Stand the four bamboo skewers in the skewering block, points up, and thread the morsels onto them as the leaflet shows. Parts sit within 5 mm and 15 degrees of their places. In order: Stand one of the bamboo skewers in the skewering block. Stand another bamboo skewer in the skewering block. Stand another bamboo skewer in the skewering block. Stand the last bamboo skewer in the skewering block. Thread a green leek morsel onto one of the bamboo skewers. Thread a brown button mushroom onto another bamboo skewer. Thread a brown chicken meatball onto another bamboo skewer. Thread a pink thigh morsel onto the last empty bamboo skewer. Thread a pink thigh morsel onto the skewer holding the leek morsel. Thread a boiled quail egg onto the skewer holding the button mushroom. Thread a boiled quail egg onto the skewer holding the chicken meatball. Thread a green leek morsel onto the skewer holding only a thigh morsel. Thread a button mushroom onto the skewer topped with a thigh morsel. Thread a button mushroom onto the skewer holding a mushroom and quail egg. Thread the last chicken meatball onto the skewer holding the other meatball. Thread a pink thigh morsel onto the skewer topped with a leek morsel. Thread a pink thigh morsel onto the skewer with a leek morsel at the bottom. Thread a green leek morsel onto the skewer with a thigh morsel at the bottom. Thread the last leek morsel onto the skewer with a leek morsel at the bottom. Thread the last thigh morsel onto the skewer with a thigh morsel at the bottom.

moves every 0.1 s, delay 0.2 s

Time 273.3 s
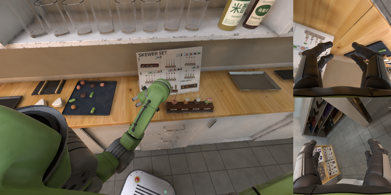C552 R660640220542566438430567524126t518426647i518574647m482574647r482426647e568629231 L489638354466582546421502438047t518532647i518468647m482468647r482532647e472630275 E519552

L434503521500484501500
L433504521500484501500
L433504521500484501500
L434504520500484501500
L434504519500484501500
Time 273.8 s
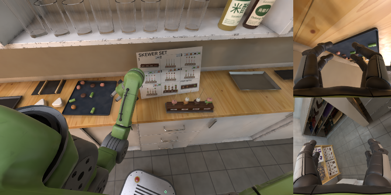C552 R660640220542566438430567524126t518426647i518574647m482574647r482426647e568629231 L455640366454582534443501418047t518532647i518468647m482468647r482532647e465631283 E519552

L434504519500484501500
L434504519500484501500
L438503517501486500500
L444503514501487500500
L455505510501490500500
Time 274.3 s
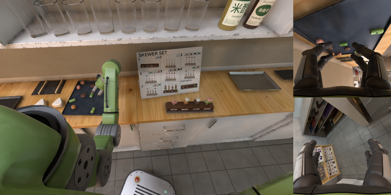C552 R660640220542566438430567524126t518426647i518574647m482574647r482426647e568629231 L422643376445582518468499405047t518532647i518468647m482468647r482532647e457629297 E519552

L467506507501493501500
L481508503501496501500
L492509500
L498505499
hold
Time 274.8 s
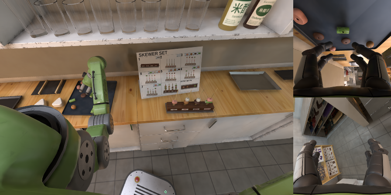C552 R660640220542566438430568524126t518426647i518574647m482574647r482426647e569629231 L402646381443582509484500401047t518532647i518468647m482468647r482532647e449625305 E519552

hold
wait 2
L500500499
L501500499
hold
hold
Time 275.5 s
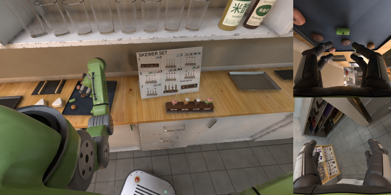C552 R660640220542566438430568524126t518426647i518574647m482574647r482426647e569629231 L401648381443582509484500401047t518532647i518468647m482468647r482532647e449626305 E519552

hold
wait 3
L500508499
L500517498500500499500
L500521498
L500519499t500496500i500503500m500503500r500497500
